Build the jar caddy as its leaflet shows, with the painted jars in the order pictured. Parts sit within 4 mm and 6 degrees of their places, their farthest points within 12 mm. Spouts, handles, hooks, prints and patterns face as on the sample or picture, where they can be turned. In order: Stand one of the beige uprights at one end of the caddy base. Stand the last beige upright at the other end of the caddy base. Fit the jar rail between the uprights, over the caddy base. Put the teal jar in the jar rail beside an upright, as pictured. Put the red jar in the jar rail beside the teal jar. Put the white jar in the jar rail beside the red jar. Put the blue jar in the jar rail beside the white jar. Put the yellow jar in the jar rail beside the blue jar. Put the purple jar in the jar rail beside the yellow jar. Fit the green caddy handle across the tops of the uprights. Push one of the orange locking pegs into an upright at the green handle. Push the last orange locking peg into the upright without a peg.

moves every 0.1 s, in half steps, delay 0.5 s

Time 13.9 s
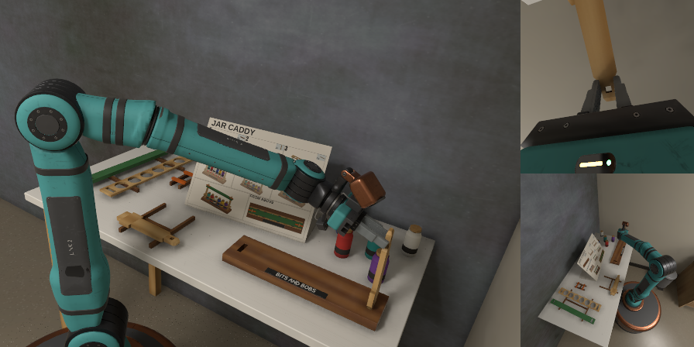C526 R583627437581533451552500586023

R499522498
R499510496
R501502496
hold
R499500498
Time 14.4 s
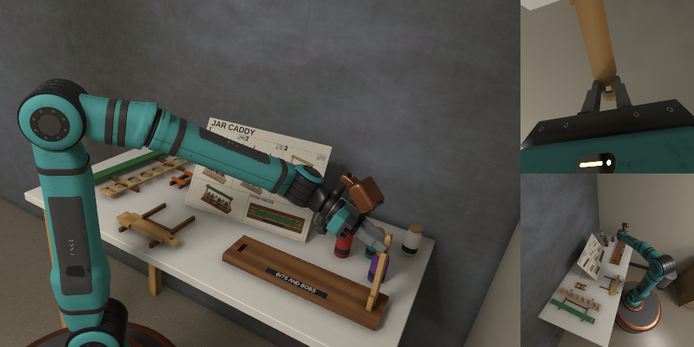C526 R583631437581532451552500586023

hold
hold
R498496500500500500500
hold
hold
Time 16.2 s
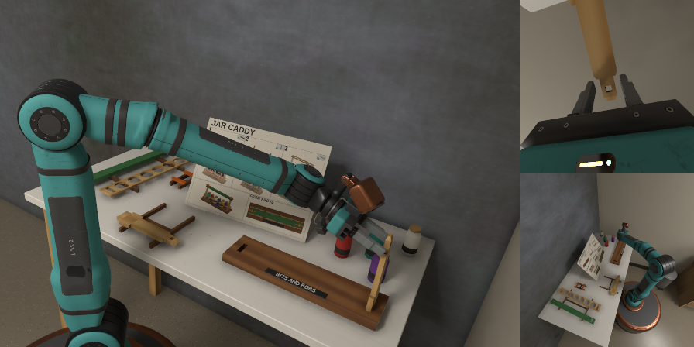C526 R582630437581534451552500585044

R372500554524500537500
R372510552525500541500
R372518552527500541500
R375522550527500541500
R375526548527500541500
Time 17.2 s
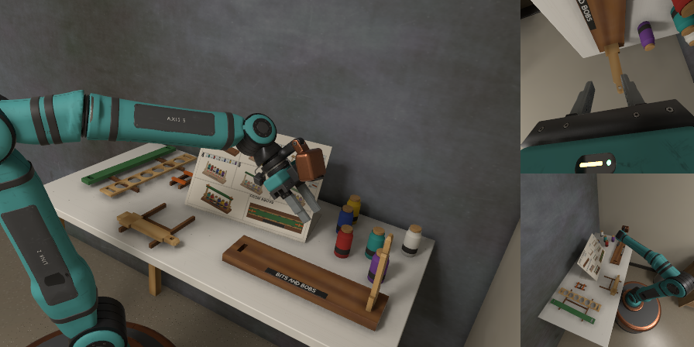C526 R539625457562569462553499585048

R375538550527500543500
R373540548527502541500
R375542548527502541500
R373544548527500543500
R375546548527500543500
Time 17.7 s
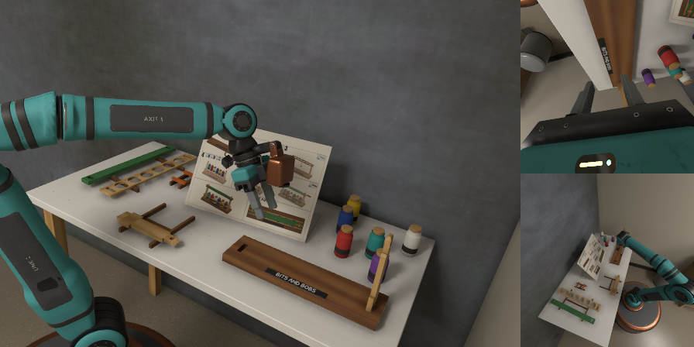C526 R514632467538590478553499585048

R375550550527500543500
R375552550527502543500
R375558548527502543500
R380562545525502541500
R394566540522500536500
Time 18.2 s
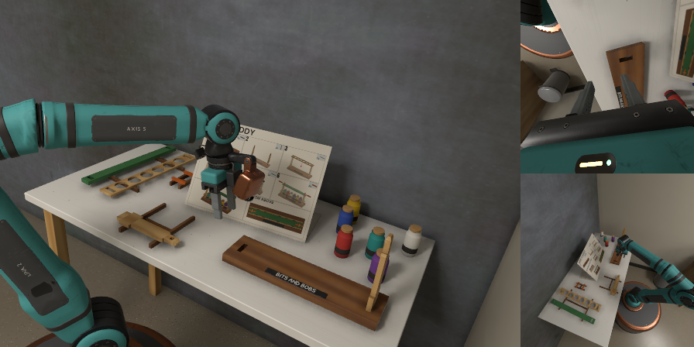C526 R485642478507600497553499585048

R412568534519500531500
R439562524513500522500
R464554514509502514500
R482536506
hold
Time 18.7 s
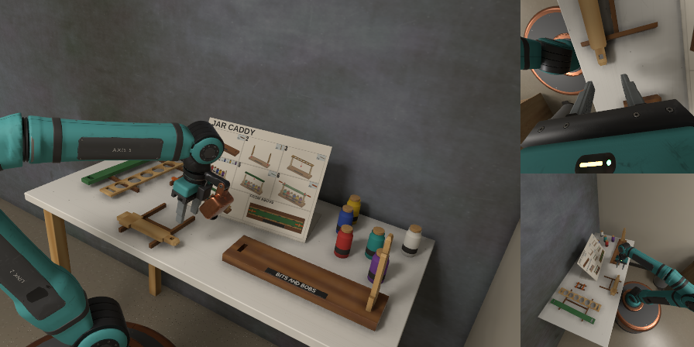C526 R460654488478597514554500584048

hold
hold
hold
hold
hold
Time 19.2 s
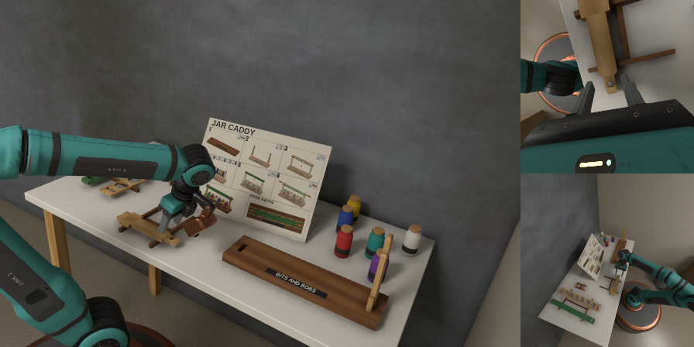C526 R451664491468593520554500584048

R502500499
R504502499
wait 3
R500512500
R502528500498498500500
R502540500
R500544498
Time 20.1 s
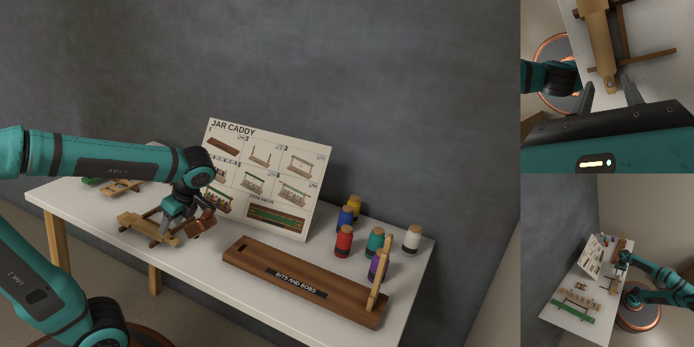C526 R452665491468593521554500584048

R500538498
R500532498
hold
R500508500
hold
R500500500500500498460
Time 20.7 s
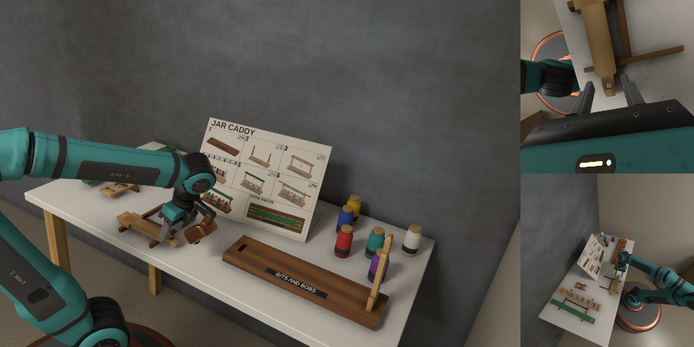C526 R452671491468593520554500584048

R500500498500500500460
R500500498500500500460
R500498498500500500476
hold
hold
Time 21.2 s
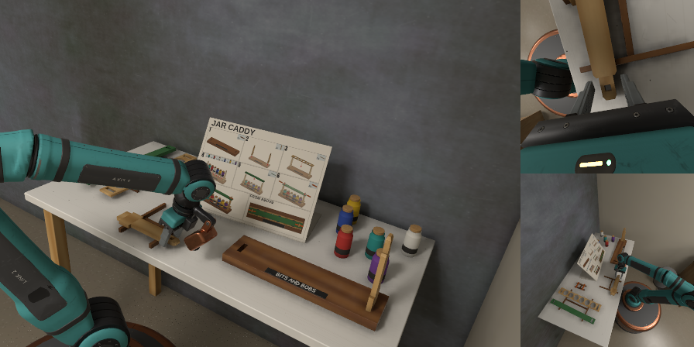C526 R452675491468593519553500584048

R500482500
R500462500
R504436499499500498500
R513418497496500493500
R526408496490500481500
R541408493484500472500
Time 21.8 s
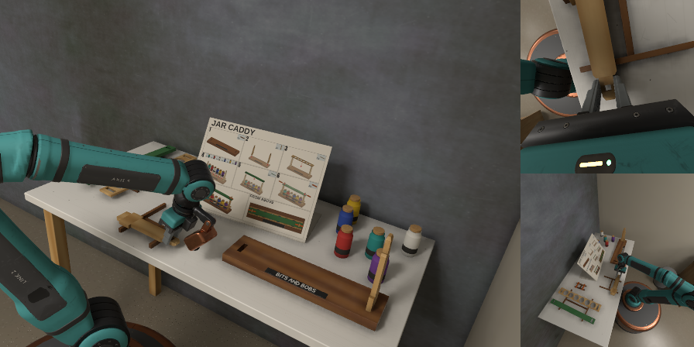C526 R452675491469593520553500584023

R549414491478500464500
R555422493476500461500
R557430493475500459500
R558436491475498459500
R558440491475498459500
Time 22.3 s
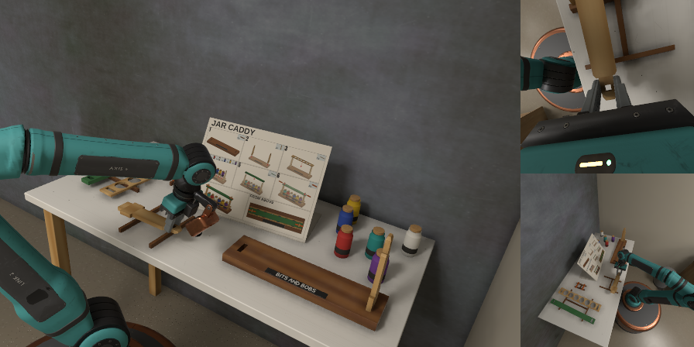C526 R455661491475596516554500584023

R558442491477498459500
R558444491477500459500
R556444491475500459500
R555446493475500459500
R555448493475498459500
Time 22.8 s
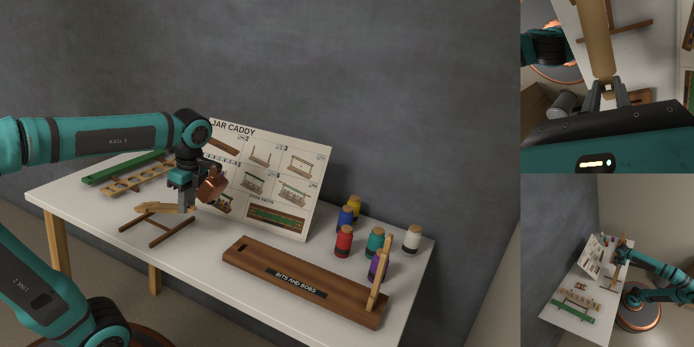C526 R465647489500600500553500585023

R555450493475498459500
R555450493475500459500
R555452493475500459500
R555454493475500459500
R553456492475500459500
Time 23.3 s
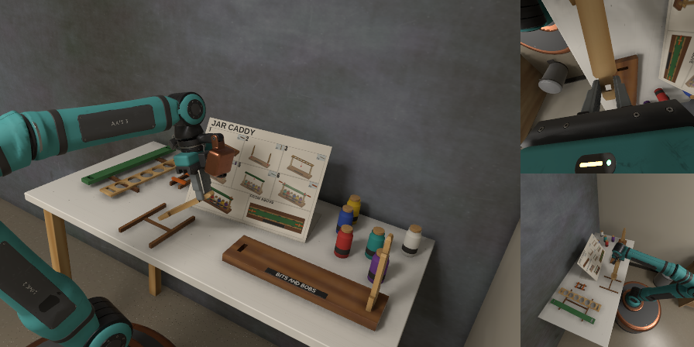C526 R477635487530594483552499585023

R553458492473500459500
R553462494473498459500
R550466496473498459500
R548480495476498461500
R542496496480500464500
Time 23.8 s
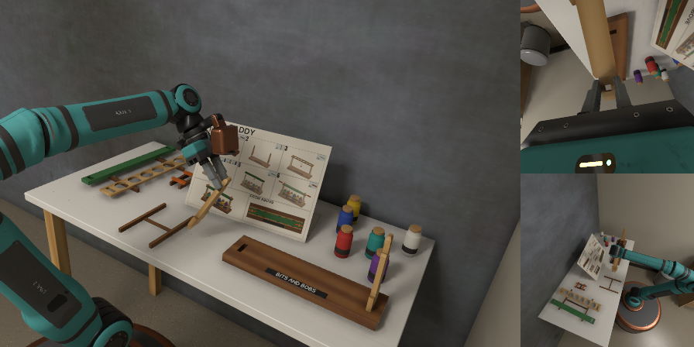C526 R489625486555577467552499586023

R532514497484500473500
R519526498490500483500
R509522498
hold
R499502498
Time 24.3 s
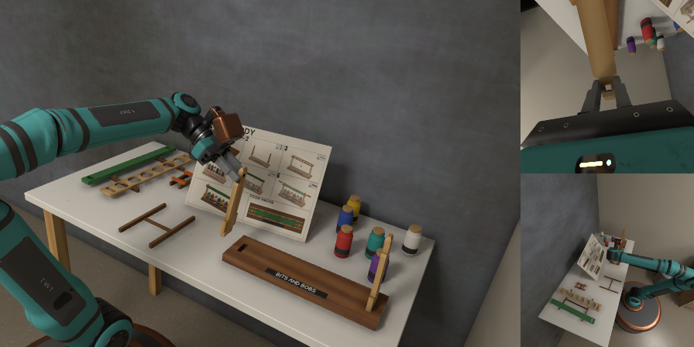C526 R501618485576548455551500586023

hold
hold
hold
hold
hold
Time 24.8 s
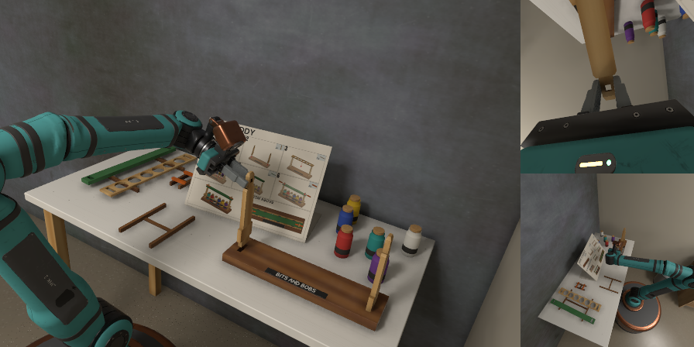C526 R504622485580537453551500586023

hold
R496506499498500500500
R494514499
R496522499
R496524499
R498526500
R499522498
R499518498
R500514498
